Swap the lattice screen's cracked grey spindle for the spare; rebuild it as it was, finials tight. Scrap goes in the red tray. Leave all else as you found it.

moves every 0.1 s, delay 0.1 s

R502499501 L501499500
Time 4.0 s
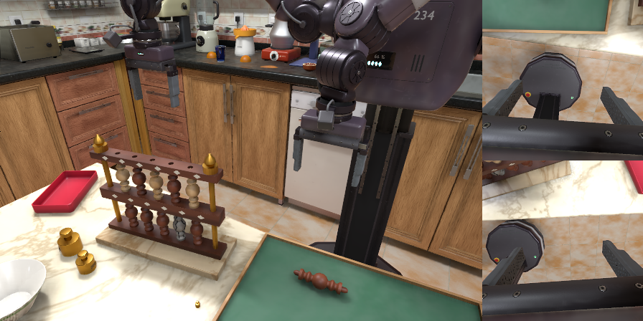C530 R448559428500600500414500552110e492472488 L543585380500600500415500552110e603465370

R502496501 L501497500
R502490501e499491497 L502490500e498492500
R501481500e498482497 L502482501e498483500
R502475500e499478497 L502476501e499479500
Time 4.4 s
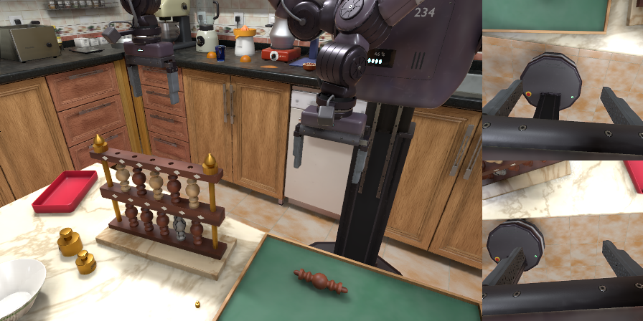C530 R448556428500600500414500552110e492471488 L543581380500600500415500552110e603463371

R502474501e500478497 L502474501e501479501
R502477501e500479497 L501477500e500480501
R502480501e499481497 L501481500e497482500
R501483500e498482497 L501483500e496483499
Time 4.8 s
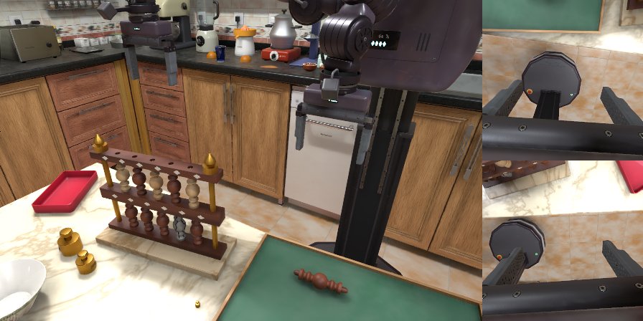C530 R449546429500600500414500552110e493461488 L543571380500600500415500552110e604453371

R501487500e496484497 L501487500e495486499
hold
L502499501
hold
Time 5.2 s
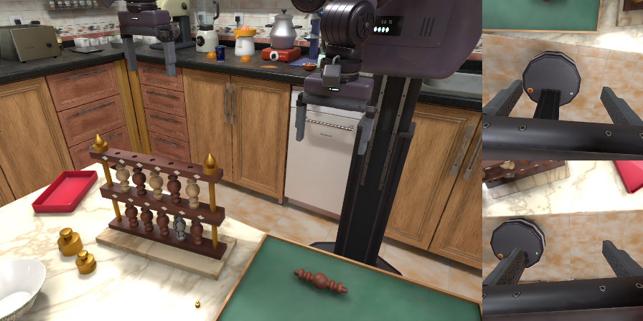C530 R448542428500600500414500552110e492454488 L543567380500600500415500552110e602447370

hold
hold
hold
B500496501
B500490502
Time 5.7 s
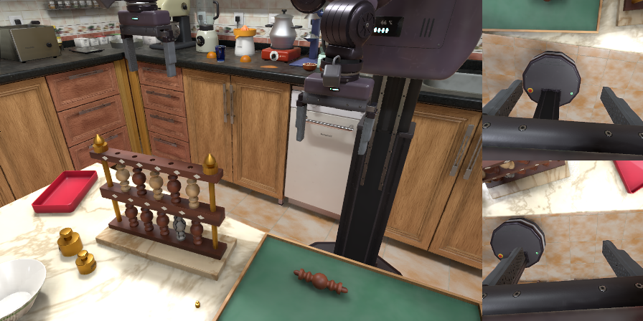C530 R448542428500600500414500552110e492455488 L543567380500600500415500552110e603447370

B500484503
B500478504
B500472506
B500467507
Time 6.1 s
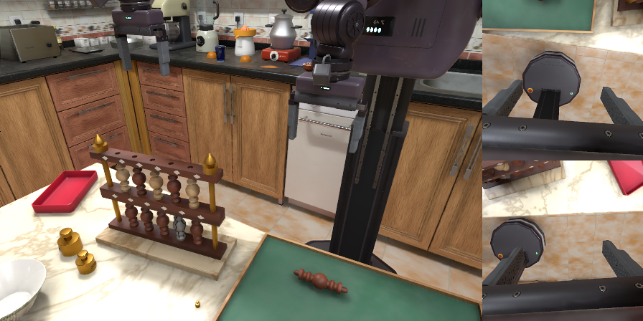C530 R443542430500600500414500551110e486455491 L538567383500600500414500551110e598448374

B500463508
B500459509
B500455509
B500452510
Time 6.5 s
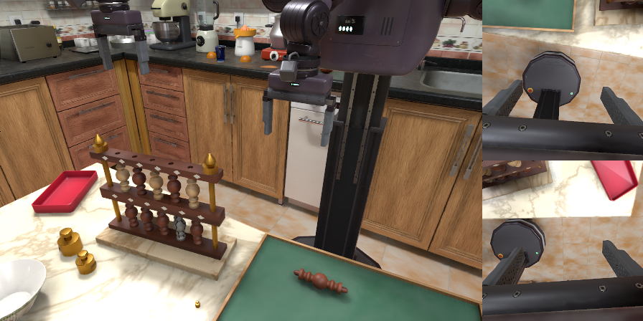C530 R430542435500600500413500549110e471455496 L526567390500600500413500549110e586447382

B501449511
B501447511
B500446511
B500445511
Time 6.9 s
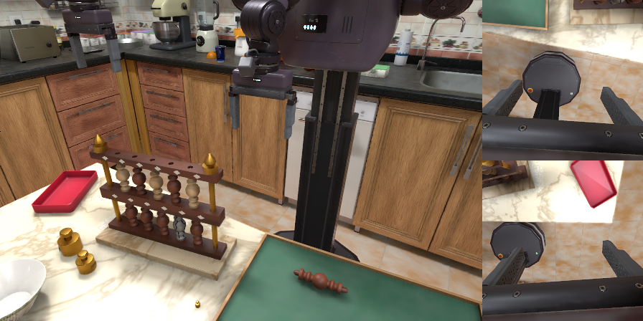C530 R411542440500600500411500546110e450455503 L508567399500600500411500546110e568447393

B500445511
B500446511
B500447511
B501449511
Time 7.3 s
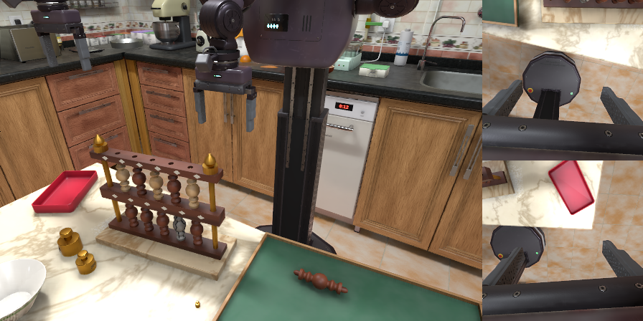C530 R390542446500600500410500543110e427455510 L489567408500600500410500543110e549447404

B501452510
B500455510
B500458509
B500462508
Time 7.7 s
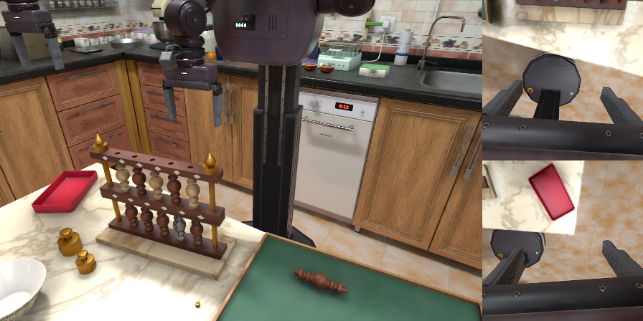C530 R371542450500600500408500540110e407455515 L471567415500600500408500540110e532447413

B500468507
B500473506
B500478504
B500483503
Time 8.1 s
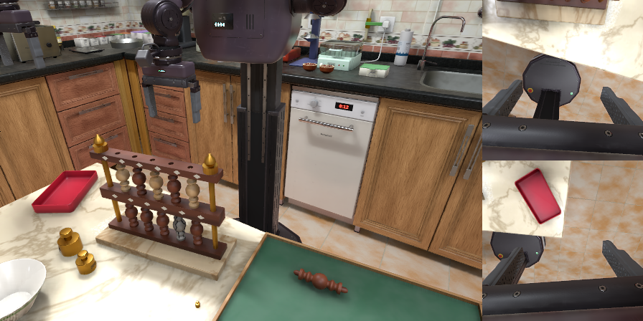C530 R358542453500600500407500538110e393455519 L459567420500600500407500538110e520447419

B500489502
hold
hold
hold
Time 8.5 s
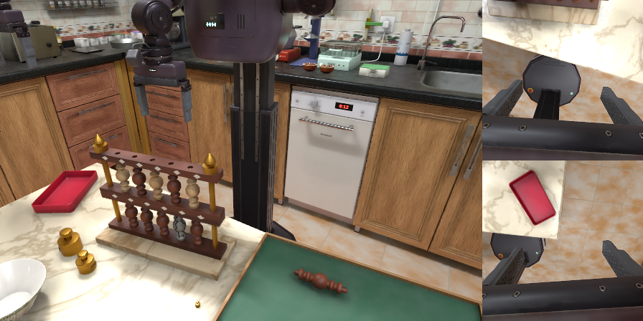C530 R354542454500600500407500537110e387454520 L455567422500600500407500537110e516447421

hold
hold
hold
L501499500
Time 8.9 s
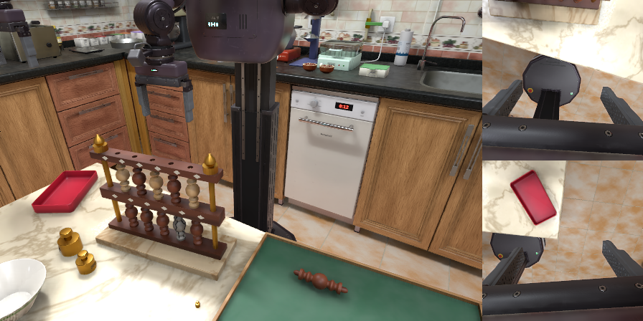C530 R355542454500600500407500537110e388455520 L456567421500600500407500537110e516447422

L502497496500498501500
L504493488499495502500e508502492
L507488479499491502500e515503485
L510485470499487503500e522505481
